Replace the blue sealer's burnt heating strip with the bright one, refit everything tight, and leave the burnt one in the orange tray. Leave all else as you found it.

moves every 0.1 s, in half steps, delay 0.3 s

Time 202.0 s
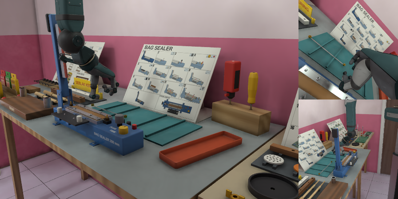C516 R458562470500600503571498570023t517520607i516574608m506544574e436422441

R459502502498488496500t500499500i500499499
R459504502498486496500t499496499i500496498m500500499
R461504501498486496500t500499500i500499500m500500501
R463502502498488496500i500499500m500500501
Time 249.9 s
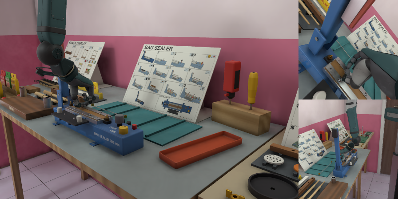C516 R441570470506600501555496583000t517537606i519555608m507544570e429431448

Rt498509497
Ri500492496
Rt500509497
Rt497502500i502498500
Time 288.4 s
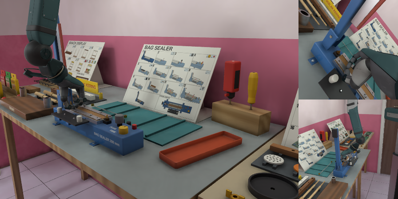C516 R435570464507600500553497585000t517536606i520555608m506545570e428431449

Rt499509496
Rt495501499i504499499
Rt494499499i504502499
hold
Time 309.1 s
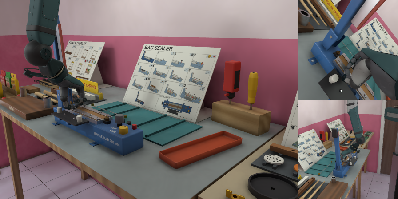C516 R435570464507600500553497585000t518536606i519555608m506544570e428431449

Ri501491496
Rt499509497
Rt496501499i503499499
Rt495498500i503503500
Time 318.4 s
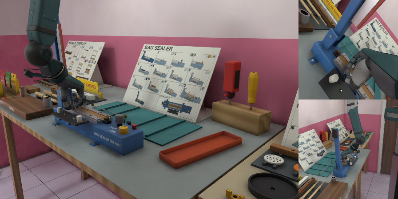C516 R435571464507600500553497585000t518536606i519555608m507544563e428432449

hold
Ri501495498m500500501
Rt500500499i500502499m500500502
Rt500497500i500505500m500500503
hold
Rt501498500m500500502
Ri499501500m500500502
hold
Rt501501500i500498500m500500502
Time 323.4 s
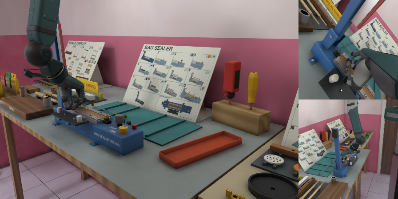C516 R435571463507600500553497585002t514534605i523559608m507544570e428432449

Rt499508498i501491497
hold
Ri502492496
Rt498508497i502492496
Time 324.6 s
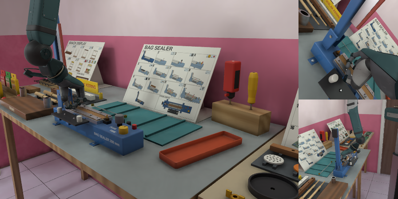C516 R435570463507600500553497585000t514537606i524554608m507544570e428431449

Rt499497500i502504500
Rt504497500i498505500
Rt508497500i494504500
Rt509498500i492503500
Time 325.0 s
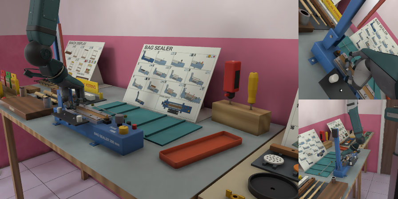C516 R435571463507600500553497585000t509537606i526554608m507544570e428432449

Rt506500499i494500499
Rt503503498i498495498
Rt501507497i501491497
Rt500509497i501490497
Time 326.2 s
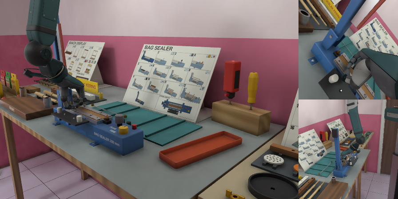C516 R435570463507600500553497585000t517536606i520555608m507544570e428431449

hold
Rt496500500i502500500
Rt495497500i502504500
Rt497496500i502505500
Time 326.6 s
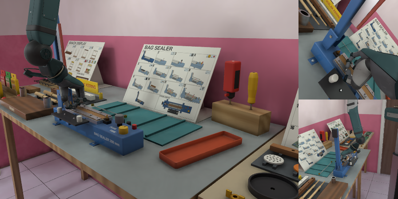C516 R435570463507600500553497585000t514537606i524554608m507544570e428431449

Rt501496500i499505500
Rt506497500i495505500
Rt509497500i492504500
Rt507499500i493501500
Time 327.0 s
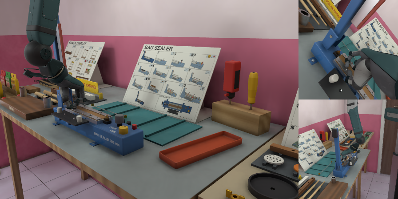C516 R435571463507600500553497585000t509537605i527555608m507544570e428432449

Rt504502500i496497499
Rt502506499i500492498
Rt501509498i502490497
Rt499507498i501491498
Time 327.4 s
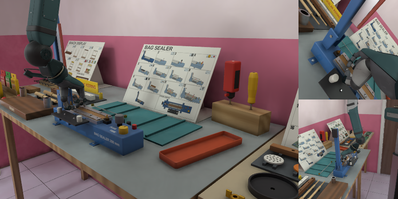C516 R435571463507600500553497585003t517533605i520560608m507544570e428432449

Rt499507497i501492497
hold
Rt498508496i502492496
hold
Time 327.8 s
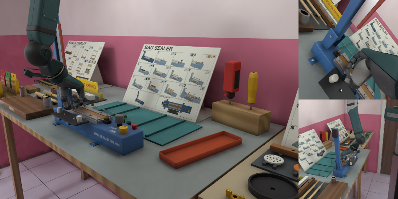C516 R435570463507600500553497585000t518536606i519555608m507544570e428432449

Rt498509496i503492496
hold
Rt499509497
Ri498493496
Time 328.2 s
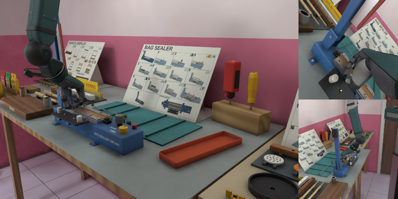C516 R435570463507600500553496585000t516536606i520555608m507544570e428431449

Rt497501500i501500500
Rt496498500i504502500
Rt496497500i504503500
Rt499497500i501504500
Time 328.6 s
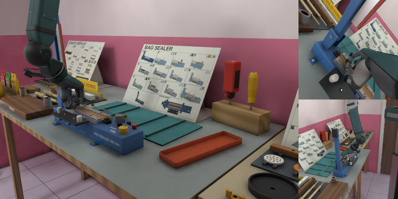C516 R434570463507600500553497585000t513538606i524553608m507544570e428432449

Rt504497500i496505500
Rt508497500i493504500
Rt509498500i493503500
Rt506500499i495499499
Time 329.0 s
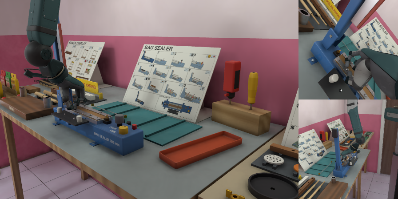C516 R435571463507600500553497585000t509536606i526556608m507544570e428432449

Rt503504499i499494499
Rt501508498i501490498
Rt499508498i502490497
hold
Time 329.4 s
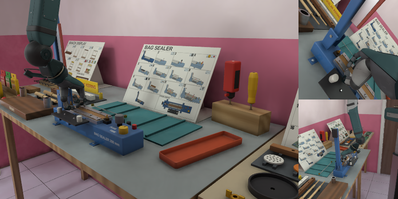C516 R435571463507600500553497585003t518533605i519559608m507544570e428432449

Rt499507497
Rt499507497
Rt498508497i501493496
Ri501492496
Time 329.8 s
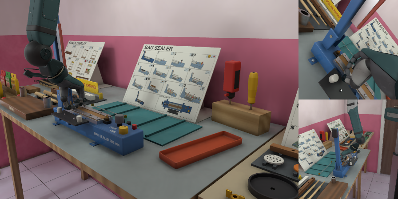C516 R435570463507600500553497585000t518536606i520555608m507544570e428432449

Rt498508497
Rt498509497
hold
Rt496502500i503498500
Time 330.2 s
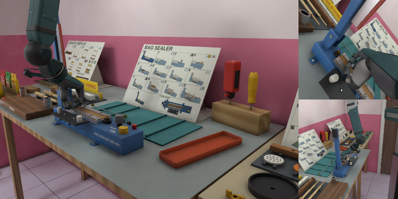C516 R435570463507600499553497585000t516537606i521554608m507544570e428432449

Rt496499500i505500500
Rt495498500i505502500
Rt498497500i502503500
Rt502497499i498504499
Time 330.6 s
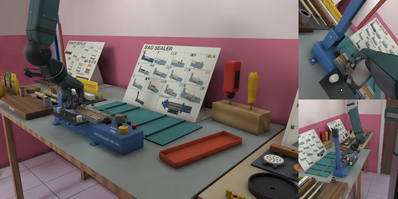C516 R435570463507600499553497585000t513538606i522554608m507544570e428431449

Rt507497499i494504500
Rt509497500i492504500
Rt507499500i494501500
Rt504503499i497496499
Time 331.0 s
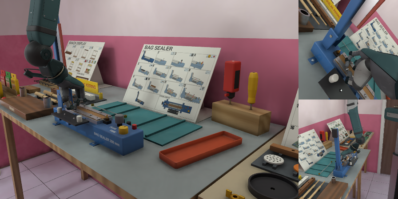C516 R435571463507600500553497585000t509536606i526556608m507544570e428432449

Rt501507498i500491498
Rt501509497i502490497
Rt499507498
hold
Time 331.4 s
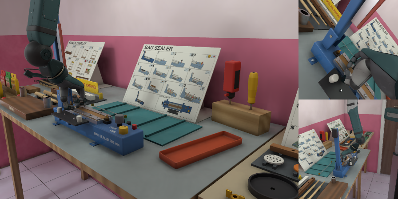C516 R435571463507600500553497585001t518535605i519557607m507544570e428432449

Rt499507497i501493496
Rt499507497
Rt499508497i501492496
Rt498508497
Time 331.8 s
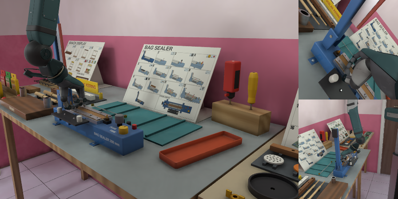C516 R435570463507600500553497585000t517536606i520555608m507544570e428432449

hold
Rt499509497
Ri499493497
Rt496500500i503500500
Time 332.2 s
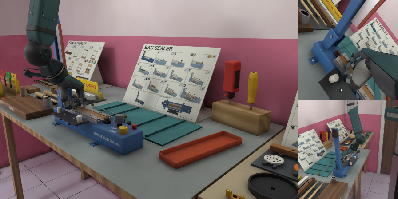C516 R435570463507600500553497585000t515537606i522554608m507544570e428432449

Rt495498500i505502500
Ri505503500
Rt500497500i500504500
Rt505497500i495505500
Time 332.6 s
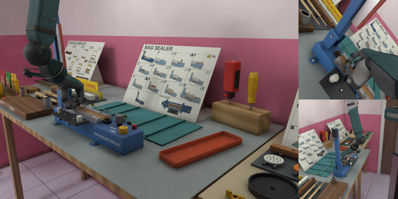C516 R434570463507600499553497585000t513538606i523553608m507544570e428431449

Rt509497500i492504500
Rt508498500i493502500
Rt505501499i496498499
Rt502505498i499493498
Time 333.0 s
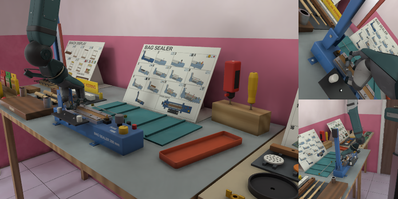C516 R435571463507600500553497585001t511535606i525557608m507544570e428432449

Rt501509497i501490497
Rt499508498i501491498
hold
Ri502492496
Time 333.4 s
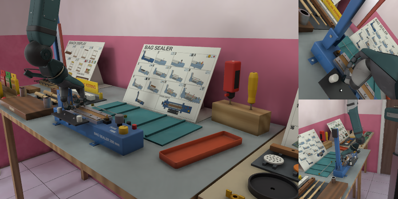C516 R435571463507600500553497585001t518535605i519557607m507544570e428432449

Rt499507497
Rt499508496i502493496
Rt499508497
Rt499508497i501492497
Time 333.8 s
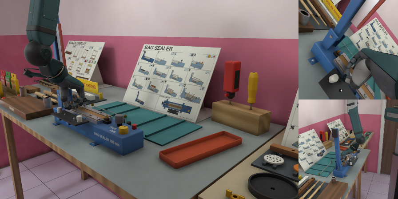C516 R435570463507600500553497585000t517536606i519554608m507544570e428431449

Rt500508497
Rt500509497
Rt498501500i503500500
Rt496499500i504502500
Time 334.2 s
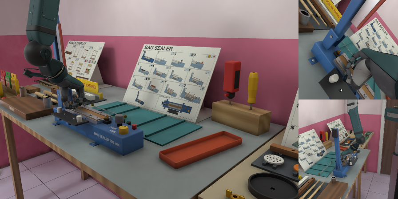C516 R435570463507600500553497585000t514537606i521554608m507544570e428431449

Rt495497500i504504500
Rt499497500i502504500
Rt503497500i497504500
Rt508497500i493504500
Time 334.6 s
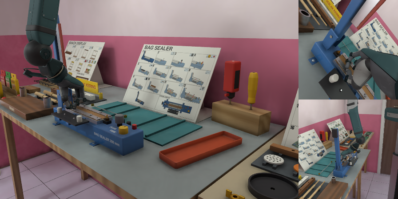C516 R435570463507600500553497585000t511538606i526553608m507544570e428432449

Rt509498500i492503500
Rt507500499i495500499
Rt503504499i498495499
Rt501507498i501491498
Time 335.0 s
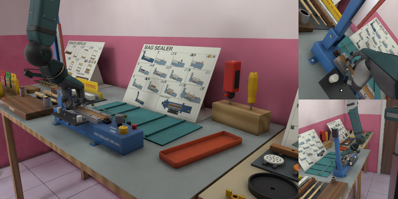C516 R435571463507600500553497585002t512534606i524558608m507544570e428432449

Rt500508497i501490497
Rt498507498
Ri501493497
Rt498507497
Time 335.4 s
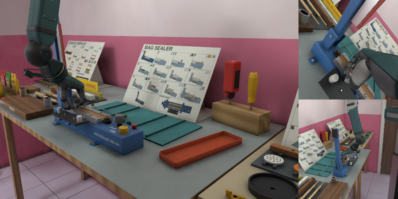C516 R435571463507600500553497585000t519536605i519555608m507544570e428432449

Rt498507497
Rt498508496i502492496
Rt499508497
Ri502492497
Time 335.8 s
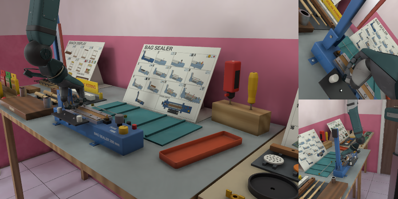C516 R435570463507600500553497585000t517537606i519555608m507544570e428432449

Rt500509497
hold
Rt496500500i503501500
Rt495498500i504503500
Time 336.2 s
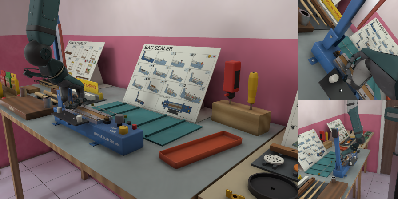C516 R435570463507600500553497585000t514537606i521554608m507544570e428431449

Rt497497500i504504500
Rt501497500i500504500
Rt506497500i495504500
Rt509497500i492504500
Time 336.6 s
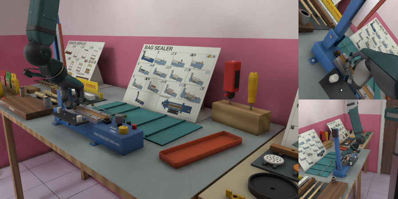C516 R435570463507600500553497585000t510538606i525554608m507544570e428432449

Rt508498499i494501499
Rt505502499i497497499
Rt502506498i500492498
Rt501509498i501490498
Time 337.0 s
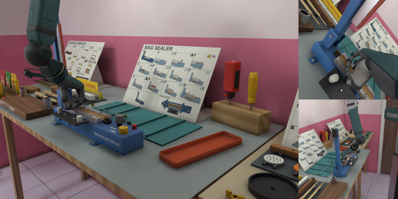C516 R435571463507600500553497585002t514534606i522559608m507544570e428432449

Rt499507498i501492498
Ri501493497
Rt498507497
hold
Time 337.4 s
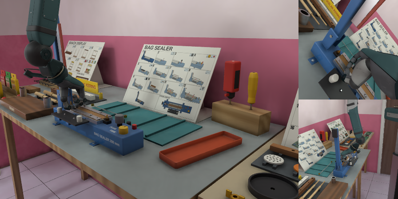C516 R435571463507600500553497585000t519536605i519555607m507544570e428432449

Rt498508497i502493497
Rt498508497
hold
Rt499509497i500493497
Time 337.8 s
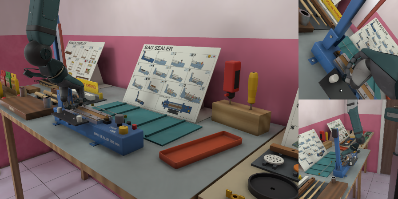C516 R435570463507600500553497585000t518537606i519554608m507544570e428432449

hold
Rt496500500i502500500
Rt494497500i503503500
Ri504504500
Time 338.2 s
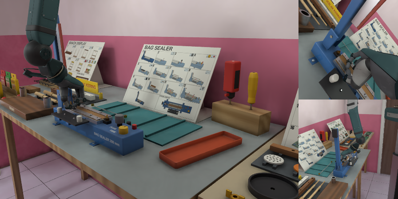C516 R434570463507600499553497585000t515538606i523553608m507544570e428431449

Rt499497500i501505500
Rt505497499i497505500
Rt509497499i493504500
Rt508498500i492502500
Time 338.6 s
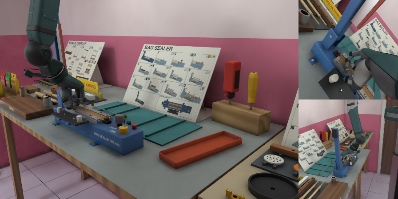C516 R435571463507600500553497585000t509536606i527555608m507544570e428432449

Rt505501500i495499500
Rt502504499i498494498
Rt501508498i501490498
Rt499508498i501490497
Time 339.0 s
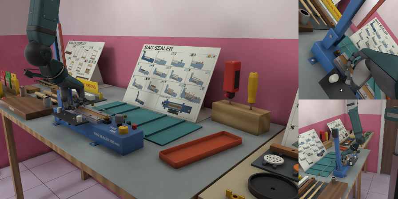C516 R435571463507600500553497585003t517533605i520559608m507544570e428432449

Ri501492497
hold
Rt499507497i502493496
Rt499508497
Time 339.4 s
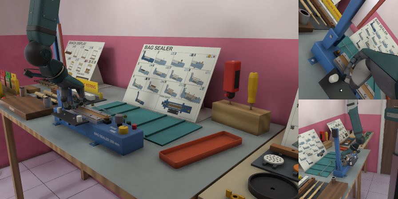C516 R435570463507600500553497585000t518536605i519555608m507544570e428432449

Rt499508497
Rt499508497
Ri501492497
Rt500508497
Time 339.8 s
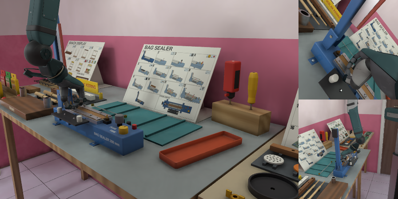C516 R435570463507600500553497585000t516537606i520554608m507544570e428431449

Rt497501500i503498500
Rt496499500i504501500
Rt495498500i504503500
Rt498498500i503504500
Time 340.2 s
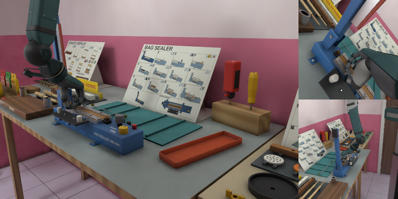C516 R435570463507600500553497585000t513538606i522553608m507544570e428431449

Rt503497500i499505500
Rt507497500i494504500
Rt509497500i492503500
Rt507499500i494500500
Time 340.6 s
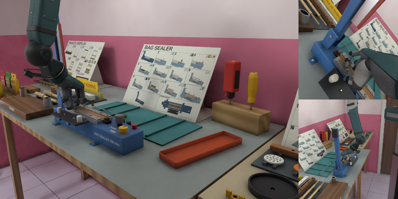C516 R435571463507600500553497585000t509536606i527555608m507544570e428432449

Rt504503499i497496499
Rt501507498i500492498
Rt500509497i501490497
Rt499507498
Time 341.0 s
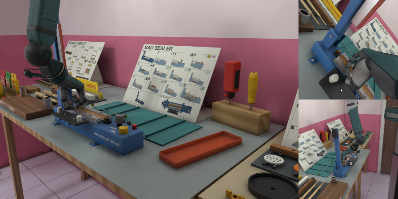C516 R435571463507600500553497585003t517533606i519559608m507544570e428432449

hold
Rt499507497i502493496
hold
Rt498508496
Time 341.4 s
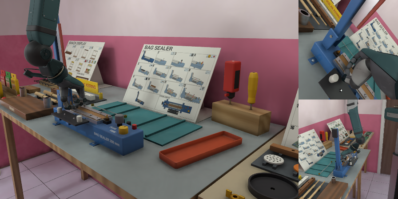C516 R435570463507600500553497585000t518536606i519555608m507544570e428432449

Ri501492497
Rt499508497i501492497
hold
Rt501509497
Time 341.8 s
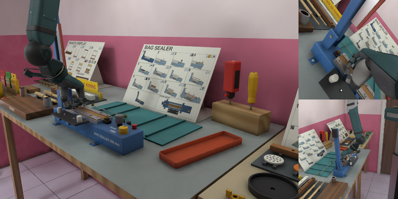C516 R435570463507600500553497585000t515537605i521554608m507544570e428432449

Rt501505498i500496497
Rt498501499i502500499
Rt495497500i504504500
Rt496497500
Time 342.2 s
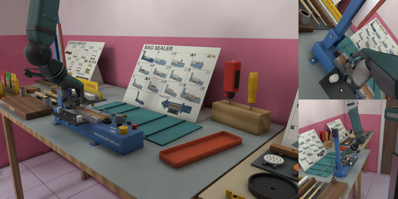C516 R435570463507600499553497585000t513538606i524552608m507544570e428431449

Rt500497500i500505501
Rt505497500i495504500
Rt508497500i493504500
Rt499500500i501500500
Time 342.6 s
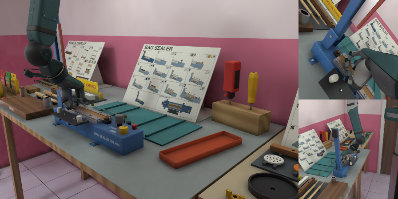C516 R435571463507600500553497585000t509537606i527555607m507544570e428432449

Rt500500501i500501501m500500502
Rt503499501i497502500m500499504
Ri493503500
R504494498500502500500t504498500
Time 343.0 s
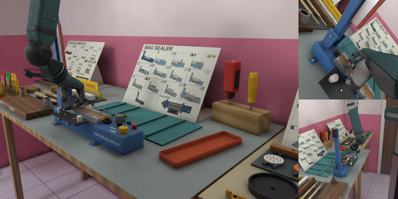C516 R435571463507600500553497585002t514534606i524559608m507544570e428432449

R513480494501506502500
R527472487502512504500t500499500
R547482478504522505500
R562494471507530506500
